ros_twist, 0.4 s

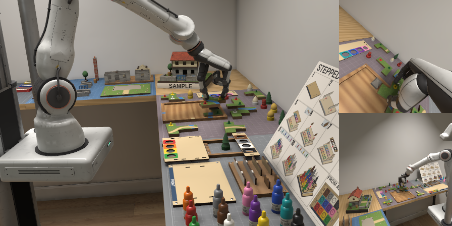R 566 329 80, -1 2 -100, 95 33 0, 29, tips 22 32 177, 21 99 178, 9 64 90, -15 60 80, -31 59 73. Base. Camera 548 -1100 464, -11 95 -30, 99 10 -5

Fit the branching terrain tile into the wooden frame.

twist: {linear: {x: -0.047, y: 0.069, z: -0.037}, angular: {x: 0.01, y: 0.00, z: -0.39}}
gripper: {position: 0.013}
thumb: {thumb_x: 0.000, thumb_y: 0.000, thumb_z: 0.000}
index: {index_x: 0.000, index_y: 0.000, index_z: 0.000}
middle: {middle_x: 0.000, middle_y: 0.000, middle_z: 0.000}
ring: {ring_x: 0.000, ring_y: 0.000, ring_z: 0.000}
little: {little_x: 0.000, little_y: 0.000, little_z: 0.000}
cmd_vel: {linear: {x: 0.000, y: 0.000}, angular: {z: 0.000}}
